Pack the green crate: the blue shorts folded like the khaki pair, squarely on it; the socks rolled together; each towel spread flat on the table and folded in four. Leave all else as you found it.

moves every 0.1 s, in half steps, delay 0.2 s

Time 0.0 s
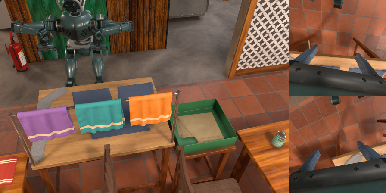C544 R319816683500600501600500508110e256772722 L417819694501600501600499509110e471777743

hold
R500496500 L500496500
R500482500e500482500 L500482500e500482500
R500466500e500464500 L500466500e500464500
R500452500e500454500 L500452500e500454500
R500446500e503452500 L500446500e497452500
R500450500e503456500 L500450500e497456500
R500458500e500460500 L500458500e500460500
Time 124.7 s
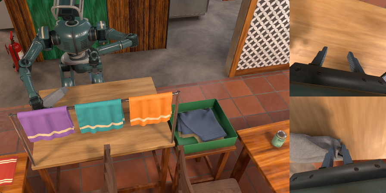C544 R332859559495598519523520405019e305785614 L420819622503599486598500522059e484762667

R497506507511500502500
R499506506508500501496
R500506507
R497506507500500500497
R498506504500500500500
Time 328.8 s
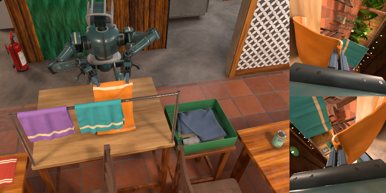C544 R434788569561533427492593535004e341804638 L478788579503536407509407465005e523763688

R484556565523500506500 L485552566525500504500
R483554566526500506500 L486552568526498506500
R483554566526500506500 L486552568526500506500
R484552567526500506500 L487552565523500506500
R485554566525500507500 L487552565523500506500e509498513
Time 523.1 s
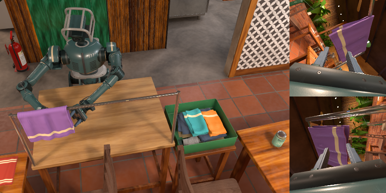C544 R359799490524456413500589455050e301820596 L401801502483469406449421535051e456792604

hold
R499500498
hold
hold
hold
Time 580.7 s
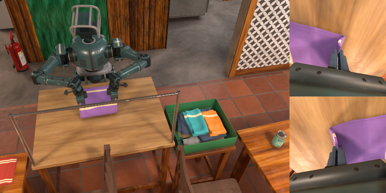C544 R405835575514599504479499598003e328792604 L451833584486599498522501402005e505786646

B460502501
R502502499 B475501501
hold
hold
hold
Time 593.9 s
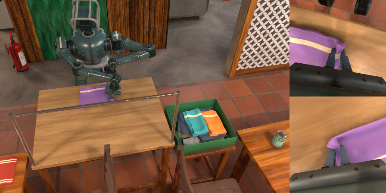C544 R443858612474596508405476479015e387803632 L436857643479596481595524521014e517792678

R493504497 L494504499
hold
R496504498500502500494 L496504501500500500494
hold
L498504501502500499494
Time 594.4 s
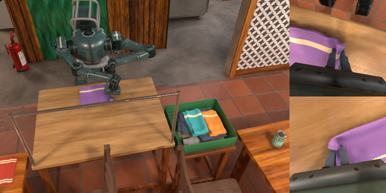C544 R442858612473596509405476479011e386803632 L435857643479596481595525521011e516792677

L500504500502500499494
L500506500500500500495
hold
L498504501
hold
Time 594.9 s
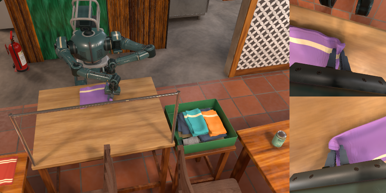C544 R442858612473596509405476480011e386803632 L435857643479596481595525521011e517792677

L498504501502500499500
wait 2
R499494498 L500496500
R499482498499498498500 L498484501502500499500
R499470498 L497472500502500496500
R496462498499498496500 L493462500501500494500
R485460496501500494500 L483460497501500494500
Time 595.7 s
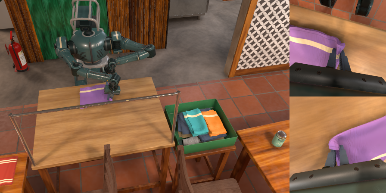C544 R442856611474596508405476479011e385801631 L434855643479596482595524521010e516790676

R474462494500500493500 L475462496501500494500
R468466493501500492500 L468468493501500492500
R468470493503500491500e447478476 L467472494502500489500
R465474492504500488500e440470476 L465474492504500488500
R465478492502500486500e438476477 L465478492504500488500
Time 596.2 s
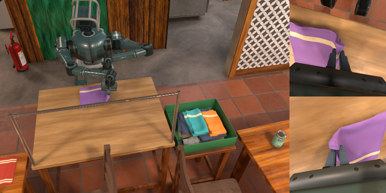C544 R436846610479597509404481478011e374797625 L429845642486597483596518521010e508783669

R470484492504500488500 L469484495502500489500
R478490496503500491500 L478490496501500492500
R489494498 L489494498
hold
L500500500
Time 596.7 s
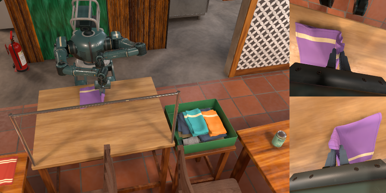C544 R429842609489599511403491478011e362794621 L422841640495599485597508522010e498778662

hold
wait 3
R500502497
hold
hold
hold
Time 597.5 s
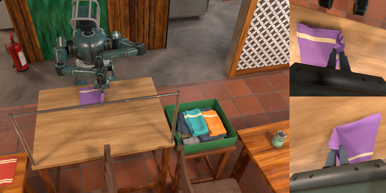C544 R429842608489599511403491478011e363794621 L421841640495599485597509522010e498778662

hold
B501495500
B501487500
B500478500
B499473500
B500472500
B500474500
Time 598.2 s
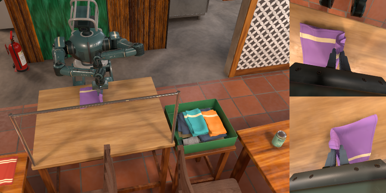C544 R423842607488599511403491478011e355794620 L416841639495599485597509522010e490778660

B500480500
B500489500
hold
hold
hold
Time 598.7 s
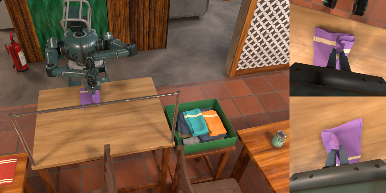C544 R413842605489599511403492478011e347794617 L405841636495599485597508522010e482778658

hold
hold
R492502499500500497500 L492500499500500497500
R482502495501500492500 L482502495501500492500
R472506491504500485500 L473506492502500486500
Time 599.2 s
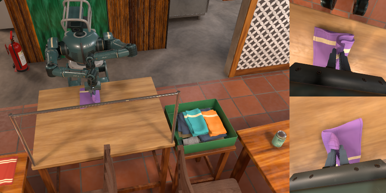C544 R413842605489599511403492478011e346794617 L406841636495599485597508522010e481778657

R466508490505500482500 L467508491503500483500
R464512491505500482500 L464512491503500481500
R464516491505502482500 L465514492503500481500
R467520491505500479500 L467518491503500481500
R470524492505500479500 L468524493503500481500
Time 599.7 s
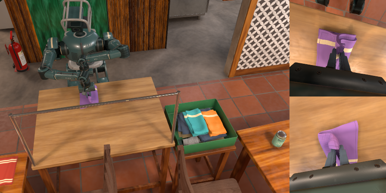C544 R404845602503599515403507478011e331799614 L397843634510599488597493522010e465776649

R470526492505500482500 L469528495505500482500
R473528492504500485500 L471526493504500485500
R478524493501500487500 L478522493502500489500
R484518494501500492500 L483518497501500492500
R491508497
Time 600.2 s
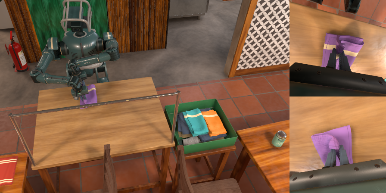C544 R397851600518597518405522479011e317806615 L390850632524597492595478521010e449778644

hold
L500500500
hold
R500500500499500498506 L498500501500500500509
R499500498500500500500 L498500501
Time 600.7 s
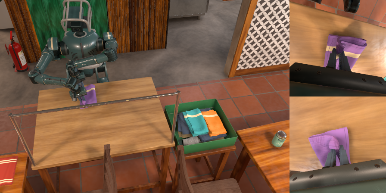C544 R396852600520596519405524479011e315807615 L389851632526596492595476521010e446779643

R496500498500500503514 L496500501500500503515
R492500499499500506500 L491500497499502506500
R486500498497500507521e497486500 L487500495499502508523
R479502495497500509500 L479500495497500509500
R475500496497500509523 L475502496497500509524
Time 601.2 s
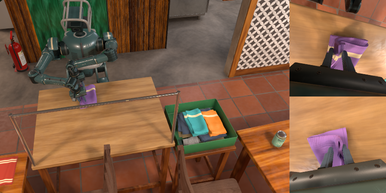C544 R394852600517597518405521479035e315806615 L387851631523597491596479521035e447779643

R471500496499500508500 L469502495499500508500
R468500493499500506516 L467500494497500507516
R465500492499500506500 L465498492499500506500
R467496494501500504508 L468496493500500503507e476496500
R478486496500500500500 L477488494
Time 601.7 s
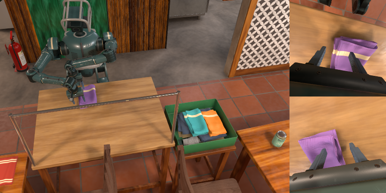C544 R387852598511598516403514478068e311804616 L379851630516598489597486521068e443781643

R488478496500500497500 L487478499500500497500
R503478500501500494500 L503476500501500494500
R514482502503500493500 L514482502501500492500
R521488505501500492500 L521488502
R521492505501500494503 L521494505501500494503
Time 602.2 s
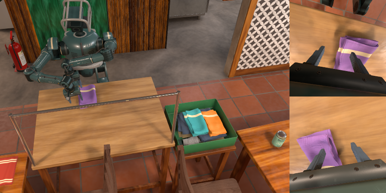C544 R385848598513598517404517479075e308803616 L377847629519598490596483521075e440778643

R515498504 L514498502
L506500501
hold
hold
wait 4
R498500501
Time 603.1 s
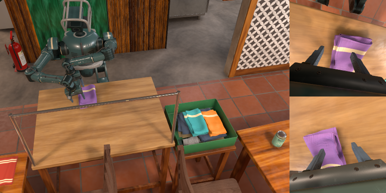C544 R388847598516597517404519479078e310804616 L380846630522597490596481521078e441777643

L501500502
hold
L500498500
hold
L500500500
R508506501500500497500 L507508500502500499500
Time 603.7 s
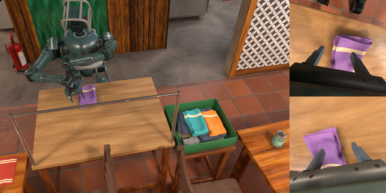C544 R387847598516597517404519479078e310804616 L380846630522597490596481521078e441777644

R515514504 L516516501
R515518504 L516520501500500497500
R509520503502500499500 L510520500
R506522501 L506522501
R503524500 L503524500
